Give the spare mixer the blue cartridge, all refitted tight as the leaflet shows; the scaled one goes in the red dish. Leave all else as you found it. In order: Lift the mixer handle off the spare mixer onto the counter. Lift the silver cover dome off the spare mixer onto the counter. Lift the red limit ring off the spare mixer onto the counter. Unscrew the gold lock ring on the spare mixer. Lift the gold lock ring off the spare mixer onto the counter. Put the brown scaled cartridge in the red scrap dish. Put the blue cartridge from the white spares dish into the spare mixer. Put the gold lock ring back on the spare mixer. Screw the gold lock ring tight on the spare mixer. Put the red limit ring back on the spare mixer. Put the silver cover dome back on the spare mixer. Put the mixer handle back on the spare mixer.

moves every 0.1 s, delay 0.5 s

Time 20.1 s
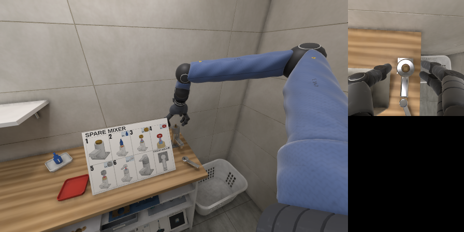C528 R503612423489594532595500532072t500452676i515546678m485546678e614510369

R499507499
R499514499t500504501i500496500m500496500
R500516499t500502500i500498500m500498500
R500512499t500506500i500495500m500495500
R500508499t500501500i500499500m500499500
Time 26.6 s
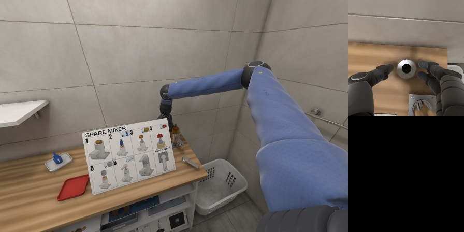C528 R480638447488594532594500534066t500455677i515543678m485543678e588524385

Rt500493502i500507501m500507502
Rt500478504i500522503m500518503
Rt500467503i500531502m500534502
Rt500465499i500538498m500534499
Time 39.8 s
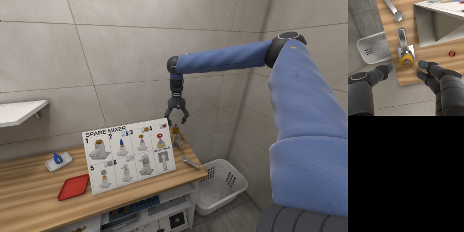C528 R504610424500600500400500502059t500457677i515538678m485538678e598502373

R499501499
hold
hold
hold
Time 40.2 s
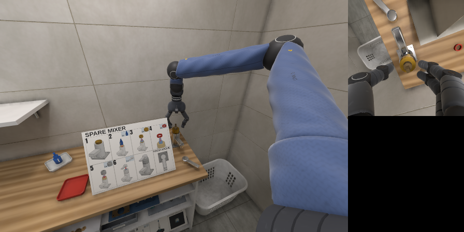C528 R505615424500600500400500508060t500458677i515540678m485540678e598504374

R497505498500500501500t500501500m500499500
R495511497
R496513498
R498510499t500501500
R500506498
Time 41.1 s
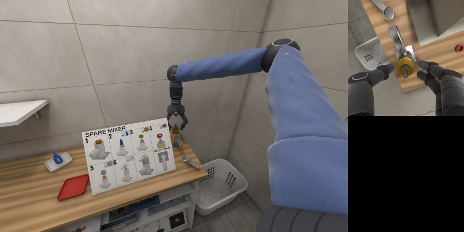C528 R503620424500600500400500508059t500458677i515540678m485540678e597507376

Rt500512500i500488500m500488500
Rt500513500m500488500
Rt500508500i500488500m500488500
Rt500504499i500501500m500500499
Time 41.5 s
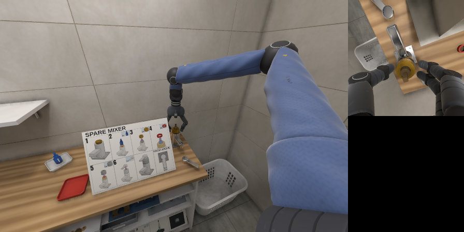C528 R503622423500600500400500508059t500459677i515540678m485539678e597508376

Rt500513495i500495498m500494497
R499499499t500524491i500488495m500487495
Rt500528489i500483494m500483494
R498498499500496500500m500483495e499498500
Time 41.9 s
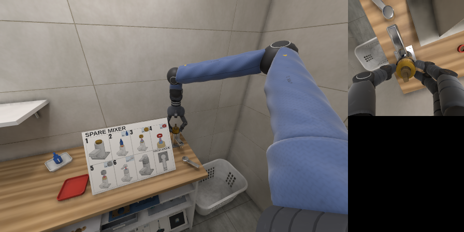C528 R503622423500600500400500508042t500466678i515530678m485530678e597508376

R498497499500479500500t500528490i500482495m500481495e498495499
R498497499500461500500
R498497499501452500500e497494499
R498497499501450500500
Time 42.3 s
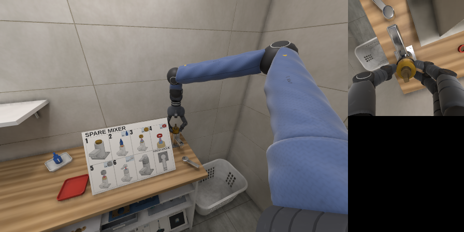C528 R503622423500600500400500508039t500468676i515529677m485529677e597508376

R498497498501450500500e495491498
R498497498501450500500
R498498498501450499500e494491498
R498497498501450499500
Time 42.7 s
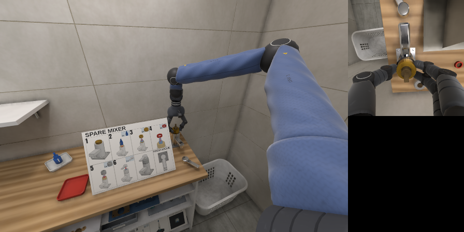C528 R503622423500600499408499461038t500468676i515528677m485529677e596505375

R498497498501450500500e494491498
R498498498501450500500
R498497498501451500500e493490497
R498497498501450500500
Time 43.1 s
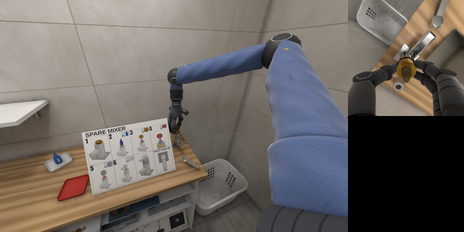C528 R503622424499600500459499409038t500468676i515528677m485528677e595501374

R499498497501450500500
R499498497501450500500e493489497
R499497498501450500500
R499498498502451500500
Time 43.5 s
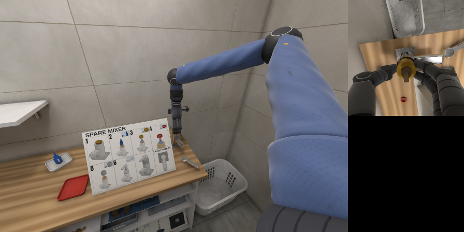C528 R503622424499600499531499405038t500468676i515528677m485529677e592496372

R499498498502452500500
R500497498501453500500
R500498498500453501500e501501500
R500498498500453501500e504506502
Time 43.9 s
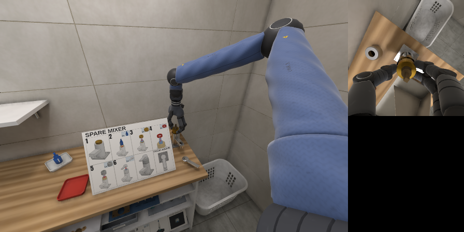C528 R503622424500600499582499443038t500468676i515529677m485529677e590493371

R500497498501453501500e504506502
R500498498501454500500e502504502
R500498499500453500500e501503502
R500498499500463500500t500514496i500490497m500490497e502505502
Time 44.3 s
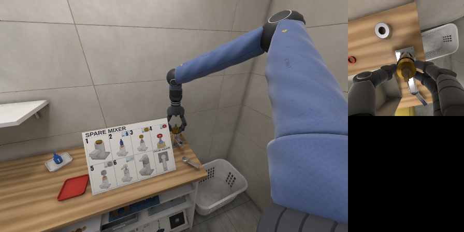C528 R503622424500600499598500521038t500468676i515529677m485529677e588488369

R500498499500481501500t500500501i500499500m500499500e505509503
R500498499500493501500t500499500i500501500m500501500e506511504
R499498499500496500500t500498500i500503500m500503500e505512505
R499498499500508500500t500497499i500504500m500504500e508519508
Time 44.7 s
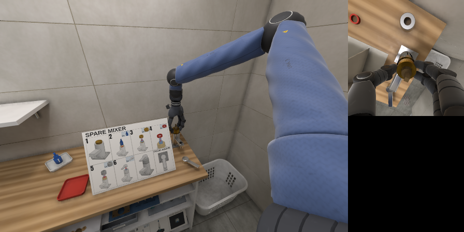C528 R503622423500600500561500579038t500468676i515529677m485529677e588488370

R499498499500529500500t500494499i500507500m500508500
R500499498499544500500
R500499498499548500500i500505500
R500499498500548500500t500499500
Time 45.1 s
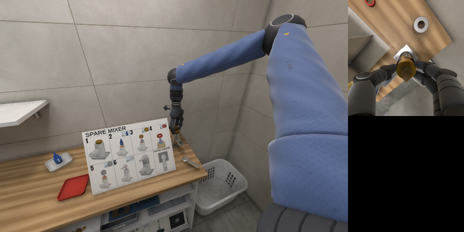C528 R503622424499600500545500589042t500466677i515530678m485530678e590490370

R499498499500548500500e504511504
R499498499500548500500
R500499498500548500500e503511504
R499499498500548501500
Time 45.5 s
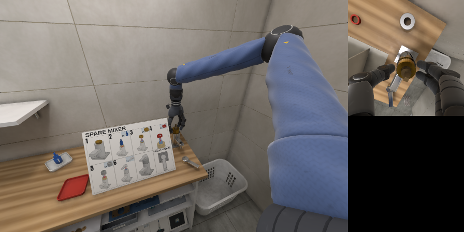C528 R503622423499600499580501560055t500460676i515536678m485537678e593497372

R499498499500548501500e503511504
R500498499499548500500
R499498499499548500500
R499499499500548500500e502510503
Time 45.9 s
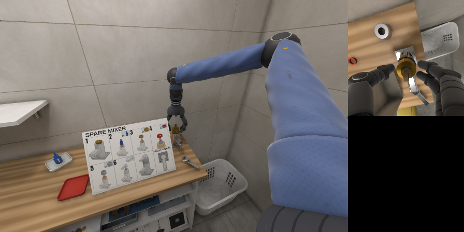C528 R503622423500600500598500482056t500460676i515538678m485539678e596503374

R500499499500548500500
R500498498500548500500e502509503
R500498498499549500500
R499498498499549500500e501509503
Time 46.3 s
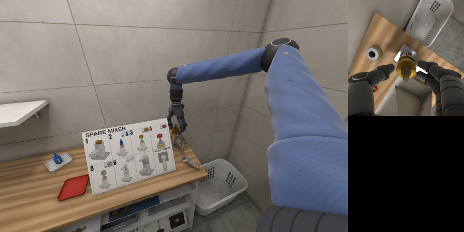C528 R503622424499600499562500421056t500460676i515538678m485539678e597507376

R499499499500548500500
R499498499500548500500e502507502
R500498499500548500500
R500499499500548500500
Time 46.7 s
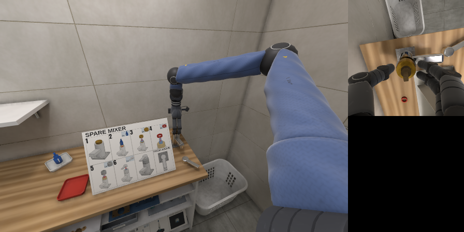C528 R503622423499600500493500400056t500460676i515538678m485539678e598510377

R500499498499548501500e503509502
R500498498499536501500t500508500i500492500m500492500
Rt500511500i500489500m500488500e498498500
R499499499t500511500i500489500
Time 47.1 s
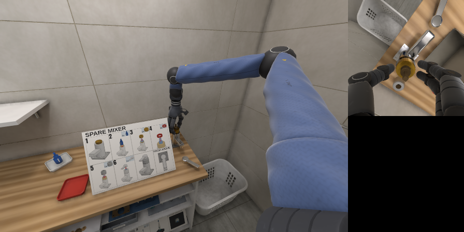C528 R503622423500600500435500424056t500460676i515538678m485539678e599512377

Rt500499500i500501500m500501500
Rt500507498i500499499m500499499
Rt500518494i500491497m500491497
Rt500528490i500482494m500482494
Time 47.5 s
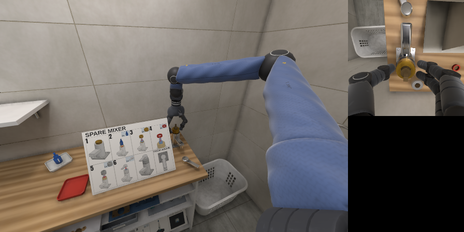C528 R503622423499600499404499474046t500465676i515533678m485533678e599514378

R499498498501490500500
R498497498501472500500t500527491i500481495m500482495e498495499
R498497498501458500500
R498497498501452500500
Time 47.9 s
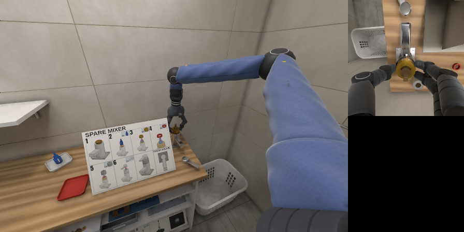C528 R503622424499600499404499473042t500466676i515530677m485530677e599514378

R499497499501451499500t500528490e496493499
R498498499501451499500
R498498498500452500500e496493499
R498498498500452500500
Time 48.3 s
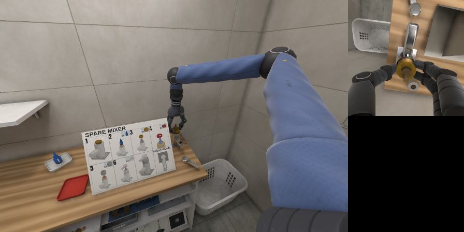C528 R503622423499600500414499449038t500468676i515528677m485528677e599513377

R498498498501452500500
R499498498502452500500e497493498
R499498498501452500500
R499498498501452500500
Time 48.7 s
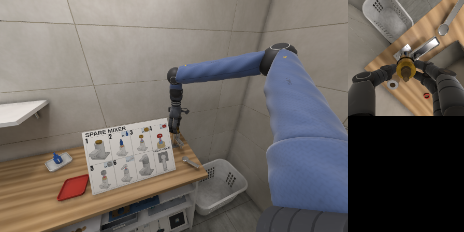C528 R503622424500600499469499405038t500468676i515528677m485528677e598509376

R499498498501452500500e498492497
R499498498501452500500
R499498498501452500500
R499498498501452501500e498493497
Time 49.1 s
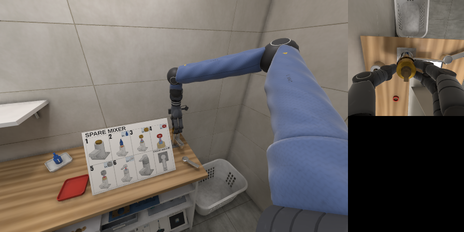C528 R503622424500600499547499412038t500468676i515528677m485528677e596505375

R499498498501451501500
R499498498501450500500
R499498498501450500500e497492497
R499498498500451501500
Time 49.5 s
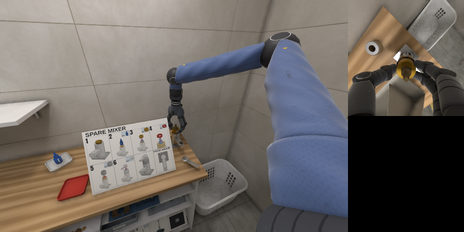C528 R503622424500600499593499465038t500468676i515528677m485528677e594501374

R500498499500451501500e496491497
R500498499500451500500t500524492i500482495m500483495
R499498499501464500500t500511497i500492498m500492498
R499498499500483501500t500499500i500501500m500501500e504507502
